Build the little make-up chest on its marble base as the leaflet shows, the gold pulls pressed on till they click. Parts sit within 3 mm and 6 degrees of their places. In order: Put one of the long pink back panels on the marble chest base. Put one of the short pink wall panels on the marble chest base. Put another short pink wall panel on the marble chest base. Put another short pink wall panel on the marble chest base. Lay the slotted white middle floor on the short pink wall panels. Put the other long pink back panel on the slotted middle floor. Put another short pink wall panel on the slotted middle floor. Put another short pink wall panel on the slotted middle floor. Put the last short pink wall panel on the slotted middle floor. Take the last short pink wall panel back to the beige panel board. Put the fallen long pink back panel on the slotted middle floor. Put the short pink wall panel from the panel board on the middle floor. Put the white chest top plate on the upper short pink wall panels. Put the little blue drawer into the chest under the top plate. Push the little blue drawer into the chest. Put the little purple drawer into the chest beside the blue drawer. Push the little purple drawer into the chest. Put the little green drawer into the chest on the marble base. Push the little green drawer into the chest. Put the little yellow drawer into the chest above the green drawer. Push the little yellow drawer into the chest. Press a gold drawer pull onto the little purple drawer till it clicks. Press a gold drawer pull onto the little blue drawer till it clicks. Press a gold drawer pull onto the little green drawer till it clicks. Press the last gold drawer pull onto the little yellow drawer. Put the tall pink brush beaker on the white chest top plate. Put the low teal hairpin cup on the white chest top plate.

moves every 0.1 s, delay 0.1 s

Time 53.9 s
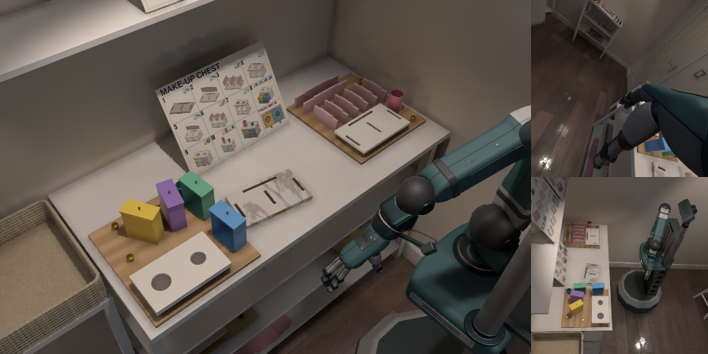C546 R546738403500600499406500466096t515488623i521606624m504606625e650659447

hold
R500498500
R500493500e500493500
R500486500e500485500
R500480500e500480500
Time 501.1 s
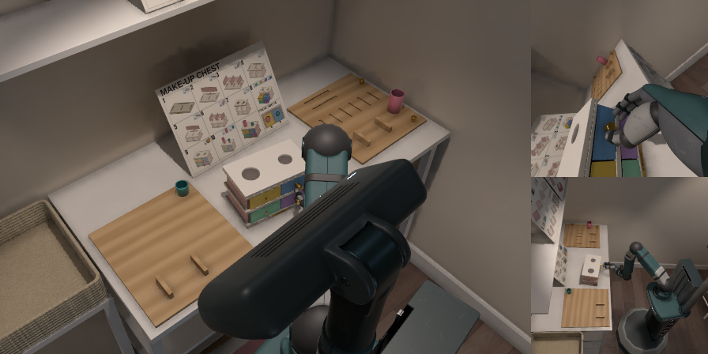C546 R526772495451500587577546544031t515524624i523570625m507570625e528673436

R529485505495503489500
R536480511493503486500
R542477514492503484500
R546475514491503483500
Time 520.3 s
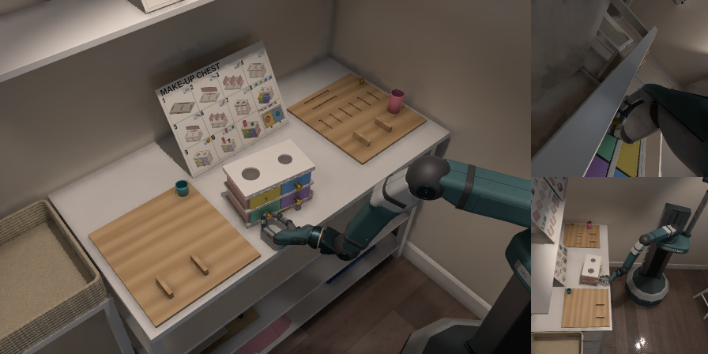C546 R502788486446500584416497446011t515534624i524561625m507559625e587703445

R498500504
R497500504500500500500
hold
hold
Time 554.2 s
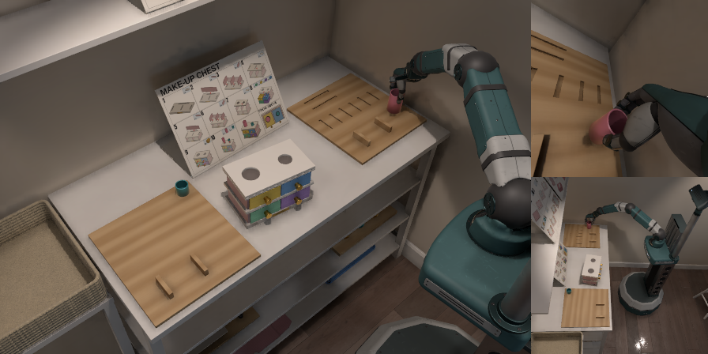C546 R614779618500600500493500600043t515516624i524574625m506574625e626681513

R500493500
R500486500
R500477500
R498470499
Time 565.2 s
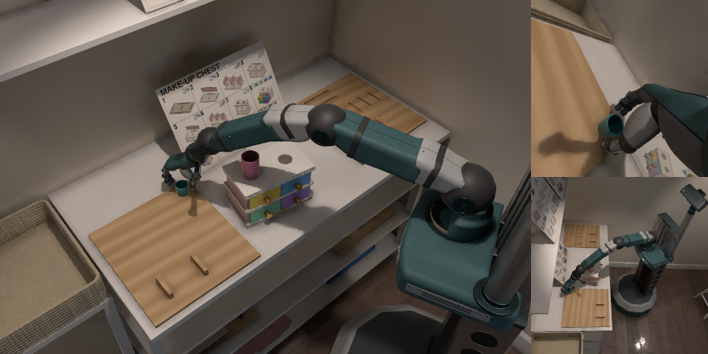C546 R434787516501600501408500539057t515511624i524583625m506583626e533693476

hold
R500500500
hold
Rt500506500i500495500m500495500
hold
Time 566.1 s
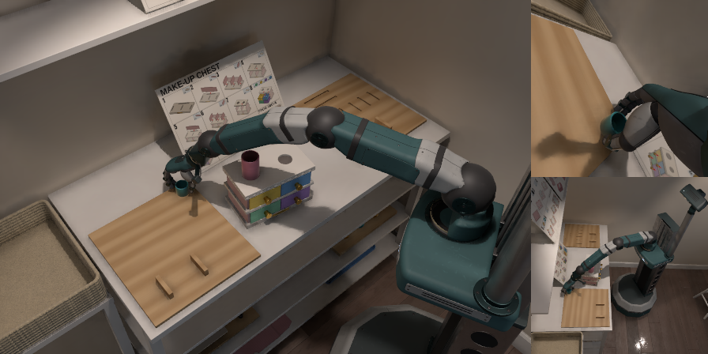C546 R434789516501600501408500539045t516516624i524577625m506577626e533695476

Rt500503500i500495500m500494500
Rt499504500i500495500m500494500
Rt499500500i500495500m500499499
Rt500499500i500495500m500500499
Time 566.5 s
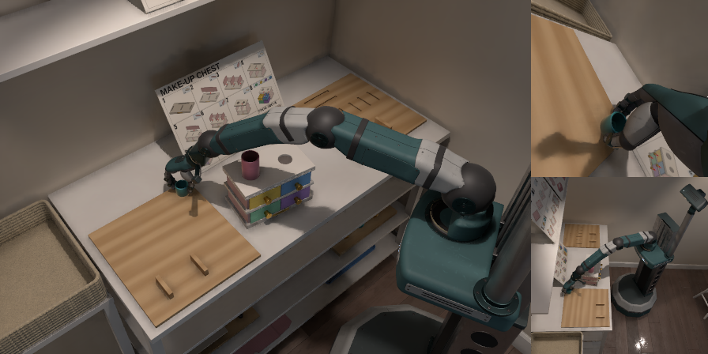C546 R434789516501600501408500539036t516519624i524571625m506570626e533695476

Rt500504500i500499500m500497499
Rt501511499i500498499m500494499
hold
Rt501511498i499496499m500494498
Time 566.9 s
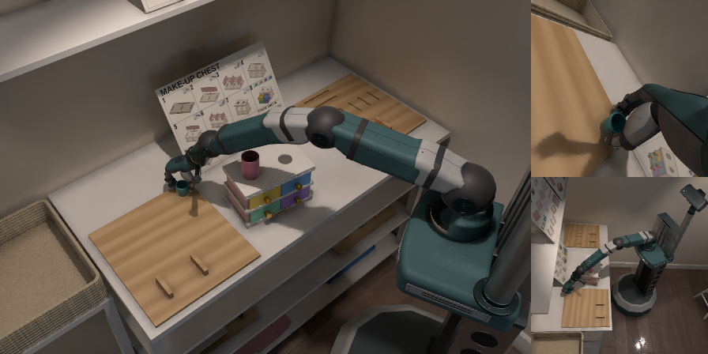C546 R434789516501600501408500539034t515519625i524569626m506569625e533695476

Rt501511498i499495499m500493498
hold
hold
R500494500
R500486500
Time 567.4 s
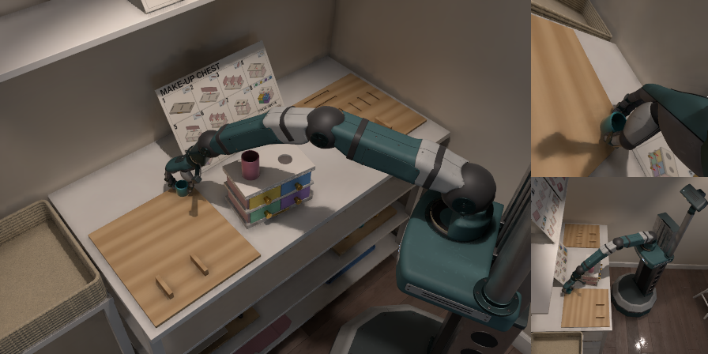C546 R434789516501600501408500539033t516520624i524569625m506569625e533695477

R500476500
R502468500
R510461502500501500500
R519456505500502500500t500512498
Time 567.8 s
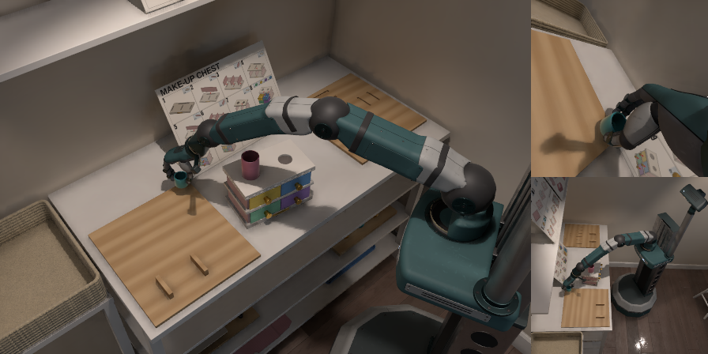C546 R435777516500600502408500539033t516520624i524569625m506569625e534687476

R530452507499503500500m500493498
R539451507499504499500t500514497i499494499m500492497
R546454508499505499500t501516496i499493498m500491497
R551458508499505499500
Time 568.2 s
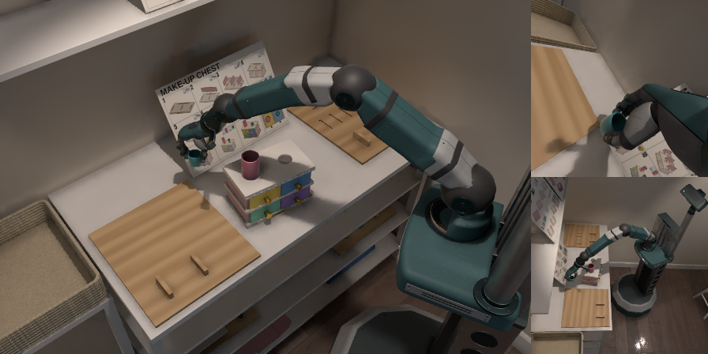C546 R449756519500600501410499544033t515521624i523569625m507569625e544665475

R555465507499506499500
R559470505499506499500
R562474503500506499500
R562478501500506499500
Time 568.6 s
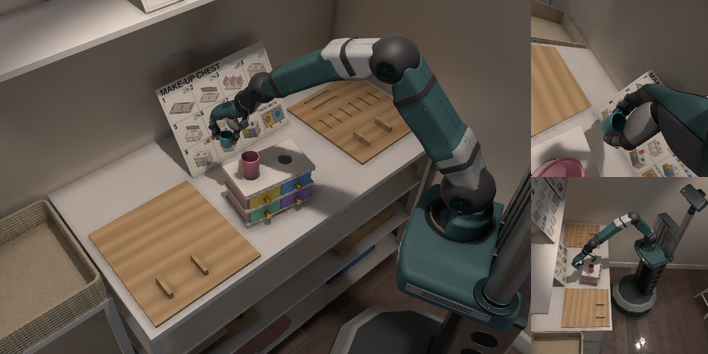C546 R473741521500600501414499551033t516521624i523568625m507569625e562645471

R561488499499507499500
R559499497499507499500
R554512496499506499500
R547521495499505499500
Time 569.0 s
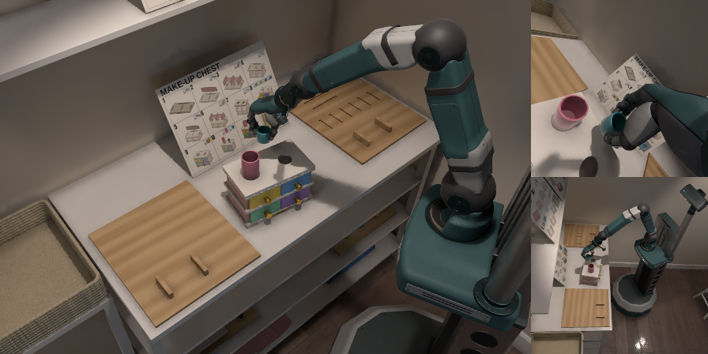C546 R499738520499600501420499560033t516521624i523568625m507569625e580633464

R533526497499504499500
R520527498
R509522499
R504514500500500499500
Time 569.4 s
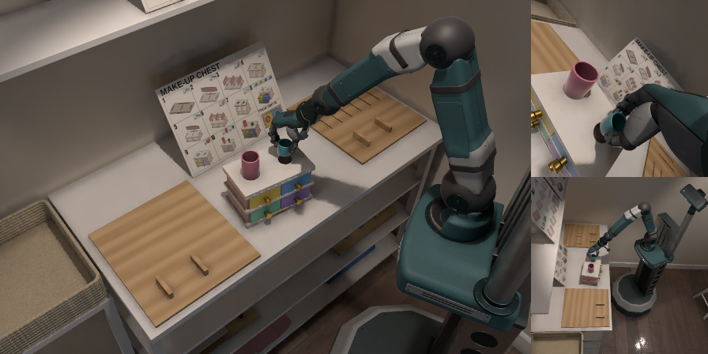C546 R512749518500600500423500563033t516521624i523568625m507569625e583631464

R502506501
hold
hold
hold
R499504500501499500500
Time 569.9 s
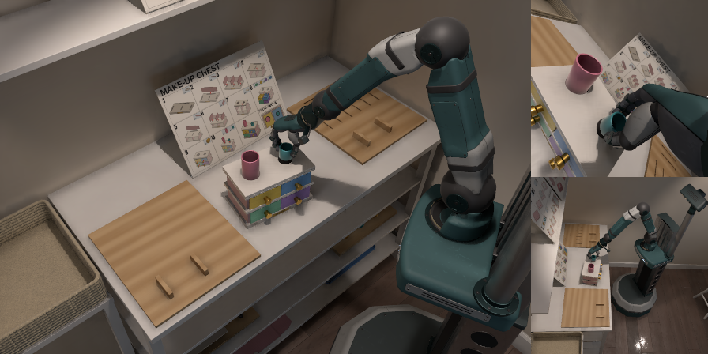C546 R512751518501600500423501563033t516521624i523568625m507569625e582633466

R498509500503497500500
R499510500i500494499
R500508500501498500500
R500507500
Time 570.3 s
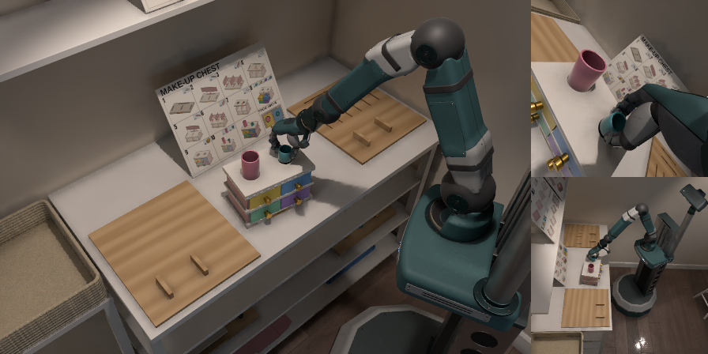C546 R512754519501600502421499561033t516521624i524568625m507569625e580634467

R500506500500500500500
hold
hold
hold
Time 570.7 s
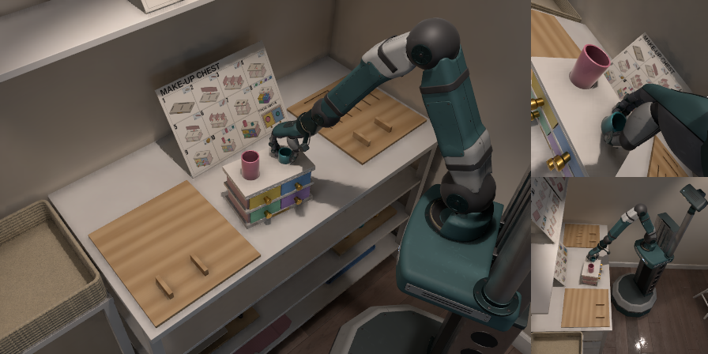C546 R512756519501600503421499561032t516521624i524568625m507569625e578635468

hold
Rt500508499i499497500m500495499
Rt500501500i500500501m500499500
Rt500498500i500502500m500502500
Rt500496500i500504500m500504500
Rt500490500i500512499m500512499
hold
Rt499496500m500507500
hold
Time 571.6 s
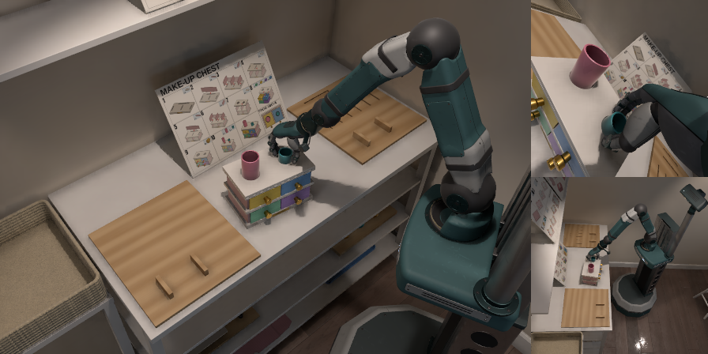C546 R512757518501600503421499561052t516512624i524579625m507579625e578635468

hold
Rt500501500
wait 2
R500494500
R500486500
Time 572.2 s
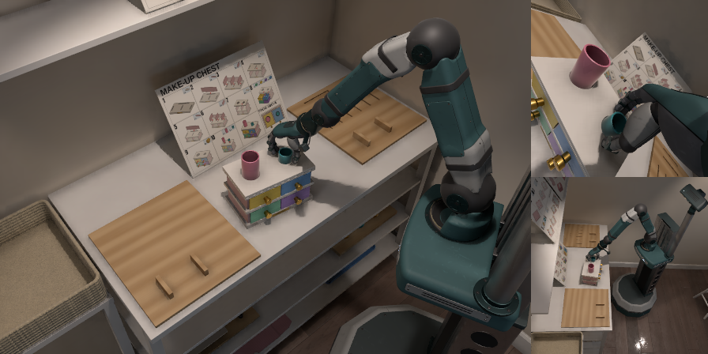C546 R512756518501600503421499561054t515512624i524581625m507581626e578635468

R501476499
R503469498500500501500
R508467493502500502500
R515468488503500504500
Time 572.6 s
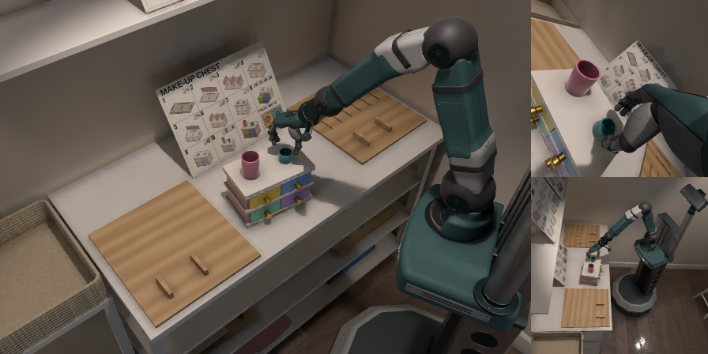C546 R513745518500600504421497561054t515512624i524581625m507581626e584631463

R521469484504500505500
R523471482504500505500
R520476484503500504500
R516481488502500503500
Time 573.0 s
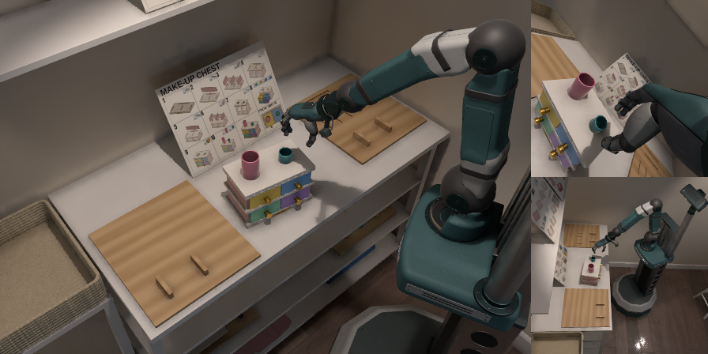C546 R522732511492599510421488560054t515512624i524581625m507581626e600625451

R511487492502500502500
R507492495501500502500
hold
hold
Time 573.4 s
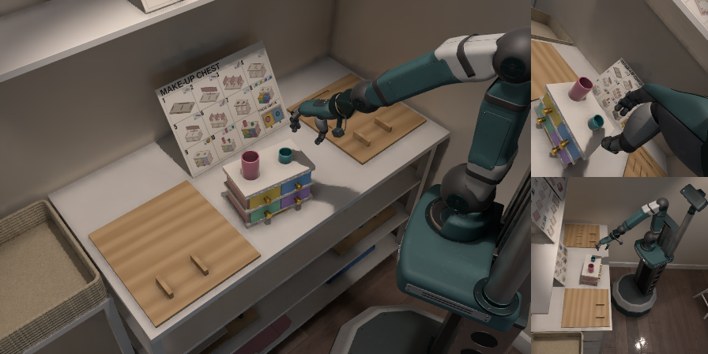C546 R526727508489599513422483560054t515512624i524581625m507581626e609624443

R500500501
hold
R500500500500500500500
R500500500
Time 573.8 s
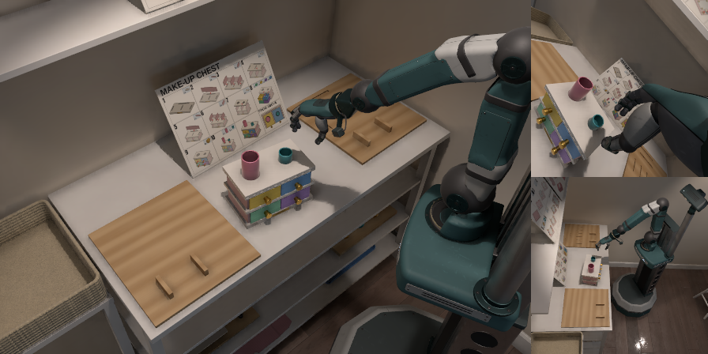C546 R526727508489599512422484560054t515512624i524581625m507581626e609624443

hold
hold
hold
hold
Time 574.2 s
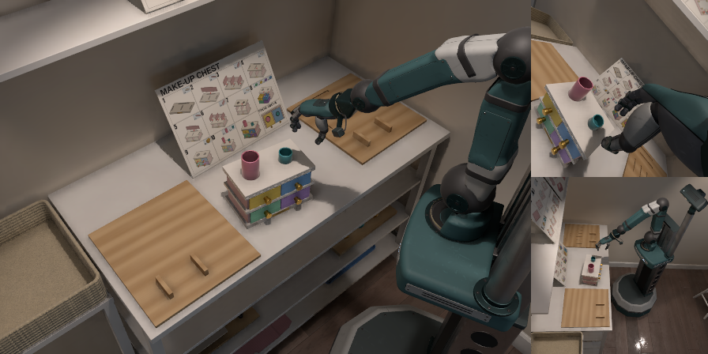C546 R526727508489599512422484560054t515512624i524581625m507581626e609624443

hold
hold
hold
hold
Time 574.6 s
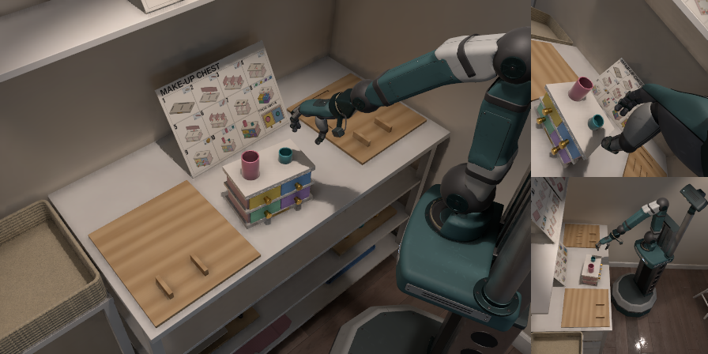C546 R526727508489599512422484560054t515512624i524581625m507581626e609624443

done
